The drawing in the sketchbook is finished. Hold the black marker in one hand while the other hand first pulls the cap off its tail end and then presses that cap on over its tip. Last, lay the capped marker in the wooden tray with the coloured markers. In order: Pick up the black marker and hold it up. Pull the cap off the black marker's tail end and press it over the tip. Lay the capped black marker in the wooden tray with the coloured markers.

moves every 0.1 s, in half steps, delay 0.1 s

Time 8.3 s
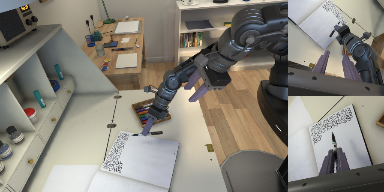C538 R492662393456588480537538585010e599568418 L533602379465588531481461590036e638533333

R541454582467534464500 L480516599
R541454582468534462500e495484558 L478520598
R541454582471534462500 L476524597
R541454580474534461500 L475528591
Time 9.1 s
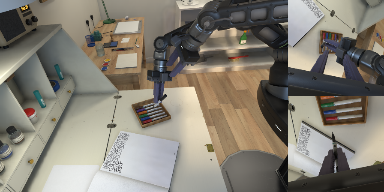C538 R508651429486589457588531536010e597560442 L522603422461584538484453587039e624537352

L500496490496498502503
R501494508
hold
R502498497 L502498494498500499497
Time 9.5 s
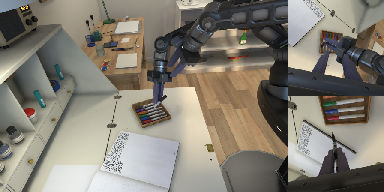C538 R507651426485590458586533539010e597561442 L523603419461584537483454587039e624537353

R503494500 L505498489
R505490504500502497500 L507500483
R508480506496502495500 L511504471497500500500
R510472510495504494500 L514510461496500499500
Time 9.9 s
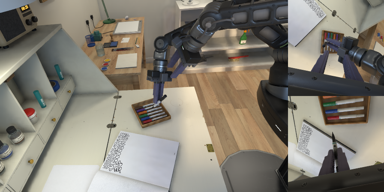C538 R508650426485590459586532539010e597560443 L524603417462585536483455587036e624536352

R512470511494504491500 L508520479495500496500
R510470510494504491500 L498530506
R509472511495504494500 L488536526497498498500
R510472510495504494500 L486532532497498498500
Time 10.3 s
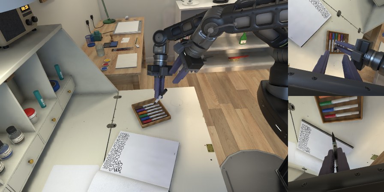C538 R510644429489589455589528535010e597560445 L525608413463586534482458589036e624536351

R510478507496504495500 L488528533497500498500
R506486505498502496500 L486528529496500499500
R504492501 L490522520
R503496500 L495514511
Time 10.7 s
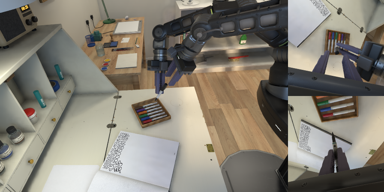C538 R511639431492588453591526532010e598559447 L521616421465588530481461590036e618541360

L498504503500500500500
hold
hold
L503498500
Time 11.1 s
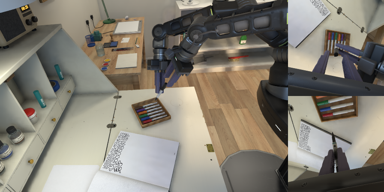C538 R511639431492588453591526532010e598559447 L520618422465589530481461590036e617541361

hold
hold
R504500495 L502498497
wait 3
L496514505502498501494
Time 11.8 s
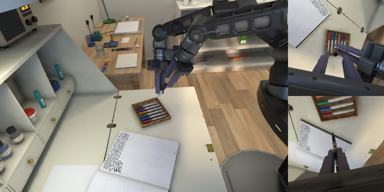C538 R511639430492588453591526532010e598559447 L520618422465588530481461590036e617541360

L492530511504498501488
L489536512
L488536513
L490528510
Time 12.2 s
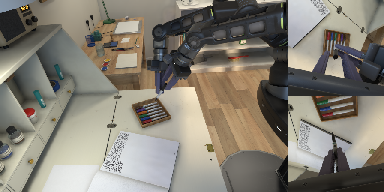C538 R511639430492588453591526532010e598559447 L518624424464588532480460589032e613544363

L494518505
R503498500 L499508502
L502502501
hold
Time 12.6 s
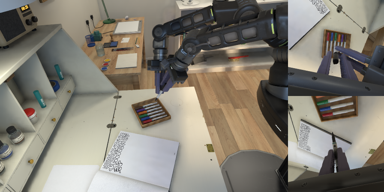C538 R511639430492588453591526532010e598559447 L516628425464588532480460589024e612545364

L503498500500500500476
hold
L501498498
hold
hold
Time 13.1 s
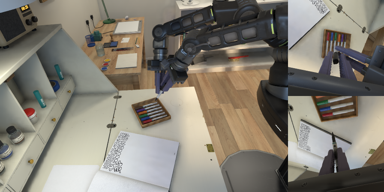C538 R511639430492588453591526532010e598559447 L516628426464588532480460589015e612545364

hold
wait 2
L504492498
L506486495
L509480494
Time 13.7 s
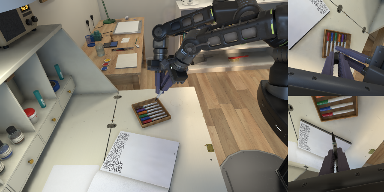C538 R511639430492588453591526532010e598559447 L516628425464588531480460589012e612545364

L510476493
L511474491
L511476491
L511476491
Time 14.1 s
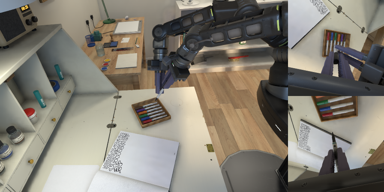C538 R511639430492588453591526532010e598559447 L518623424464588532480460589014e615543362

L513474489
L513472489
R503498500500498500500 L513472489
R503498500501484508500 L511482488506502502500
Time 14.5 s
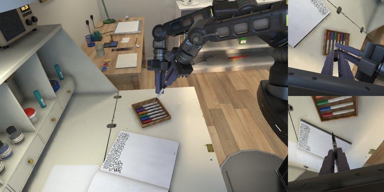C538 R511639430492588453591526532010e598559447 L520618422464588532480460589014e617541360

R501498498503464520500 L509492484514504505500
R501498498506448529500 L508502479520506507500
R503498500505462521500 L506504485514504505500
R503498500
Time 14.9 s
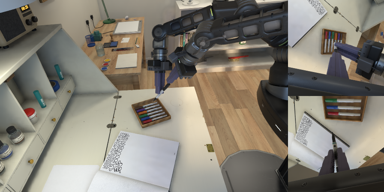C538 R511639430492588453576536554010e598559448 L522616419462583540484451586000e620539352

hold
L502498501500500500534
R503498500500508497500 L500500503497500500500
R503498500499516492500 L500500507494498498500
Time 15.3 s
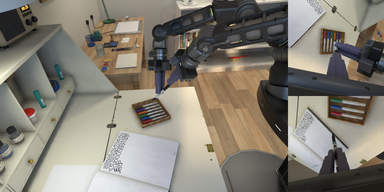C538 R511639430492588453572538558010e598559449 L522617418462582542485449585000e620538351

R500496503496530485500 L497500515488496496500
R500498503495540479500 L493504520484496495500
R503498502496534482500 L495504516488498496500
R502498501497520490500 L497500510494498498500
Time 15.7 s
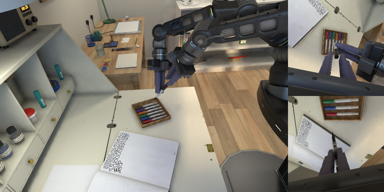C538 R511639431492588453586530540010e598559448 L521617421464587534482457589024e618540358

R501496498498510496500 L500498503496498499500
hold
R503498500
L501498498
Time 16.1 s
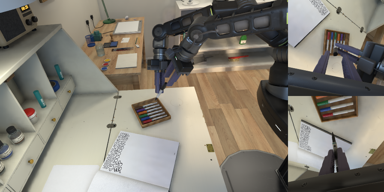C538 R511639431491587452591526531010e598559448 L520618423464588531480461590034e617541361

L501500498502500501496
L496512502
L491524506501500498490
L487532511
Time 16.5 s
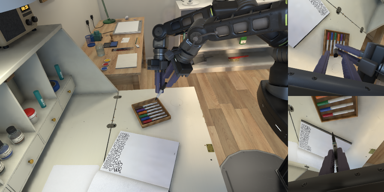C538 R511639431491587452591526531010e598559448 L519620423464588531480460590029e616542361

L486536512
L489530509
L494520505
L498508503
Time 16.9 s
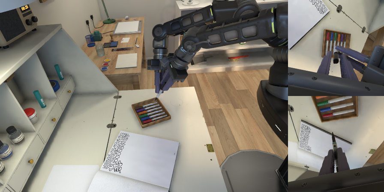C538 R511639431491587452591526531010e598559448 L516627426465588531480460590024e611546364

hold
L503498500
L503498500502500501476
hold
hold
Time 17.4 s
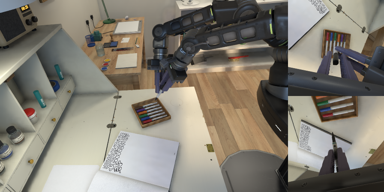C538 R511639431491587452591526531010e598559448 L516628426464588532480460589024e611546364

hold
hold
hold
hold
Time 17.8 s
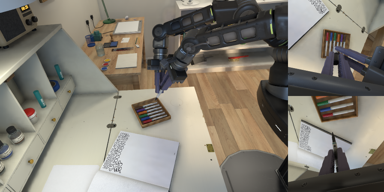C538 R511639431491587452591526531010e598559448 L516628426464588532480460589012e611546364

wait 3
L505494496
L506488495
L508484493
L510482493
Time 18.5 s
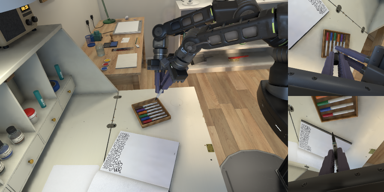C538 R511639431491587452591526531010e598559448 L516626426464588532480460589012e612545364

L510478493
L510476490
L510474490
L513472489
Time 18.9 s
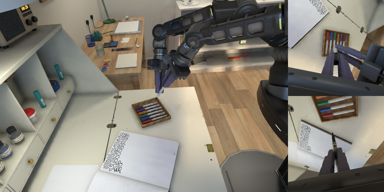C538 R511639431491587452591526531010e598559448 L518622424464588532480459589012e614543362

L513472489
R503498500502498501500 L513474489
R503498500503484510500 L512482487504502501500
R501498498503464520500 L509492484512504504500
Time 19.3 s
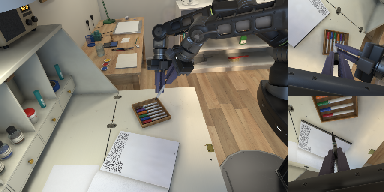C538 R511639431491588453590527534010e598559448 L520616422464588532481459589012e617541359

R501498498506438532500 L507504478524508508500
R503500500508420543500 L508516471533510512500
R503498500509416546500 L508520469538512513500
R501498498507420545500e500500510 L504522471538512513500
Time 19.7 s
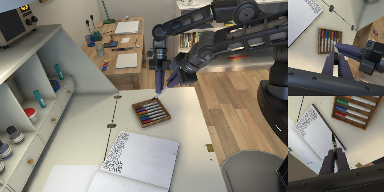C538 R511639431492588452553544572010e598559451 L522618417461577551489441580012e620539347

R501498498508422543500 L501526471538510513500e477530413
R503500500509422541500 L502528474538510513500e469544413
R503498500509422541500 L501530478538512513500
R503498500509416546500 L498532479542512513500
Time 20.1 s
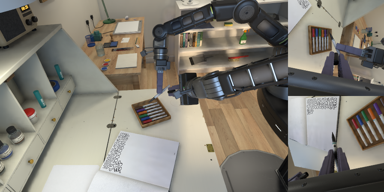C538 R511639431491588453487546588010e599558453 L522625411460556573501421561012e616545328

R503498500509408549500 L495536479545512516500
R502498501508406550500 L493538482547514517500
R502498501509406551500 L489538487547514517500
R502498501509404551500 L488542493547512517500
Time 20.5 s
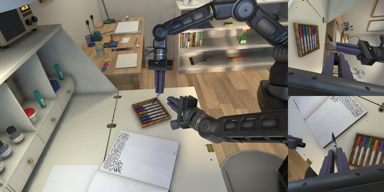C538 R511639431491588452420522556010e599559457 L521633407464524590516406531012e605566308

R503498500509406551500 L490542497547512517500
R502498501509414546500e500506510 L490540503544512515500
R503498502508426540500 L492536507538510513500
R503498500505446531500 L496528509530508510500
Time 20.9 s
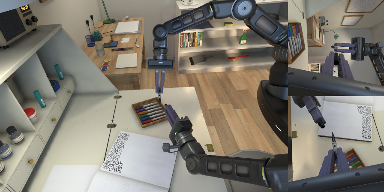C538 R511639431492588453401486491010e599559461 L518642407472487595528404495012e595598303

R504498501503464520500 L497518508520504507500
R503498500501482508500 L499508504508502503500
hold
L502500501500500500500
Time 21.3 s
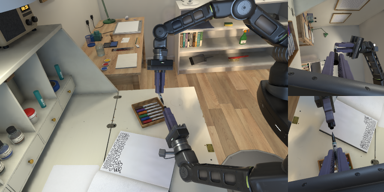C538 R511639431492588452409474469010e599559463 L517646408476474594532407483012e592613309

hold
hold
hold
L501498506
L499496509
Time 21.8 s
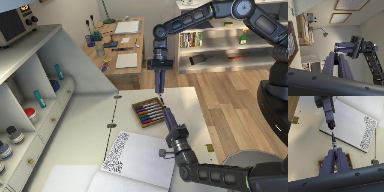C538 R511639431492588452408474469010e599559463 L517646408476474593532407483012e591613309

L497496510
L500496510
L500496510
L500496510
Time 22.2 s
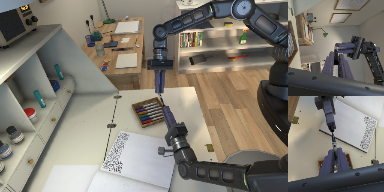C538 R511639431492588452408474469010e599559463 L516645411476474593532407483012e591613310

L499494512
L499494512
L500496510
L500496510
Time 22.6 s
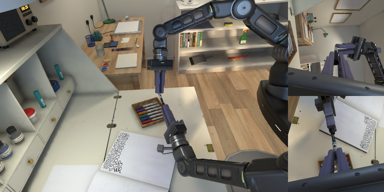C538 R511639431492588452408474469010e599559463 L515645413476474593532407483012e590614311

L499494512
L499494512
L499496509
L499496509
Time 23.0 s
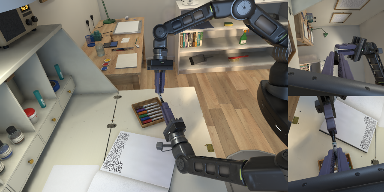C538 R511639431492588452408474469010e599559463 L515644416476474594532407483012e589614313

L500496510
L501494513
R503498500500500500500 L503498500
hold
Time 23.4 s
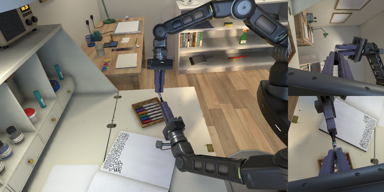C538 R511639432491588453408474469010e599559463 L514644416476474594532407483012e589614313

hold
hold
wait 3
L506498502
hold
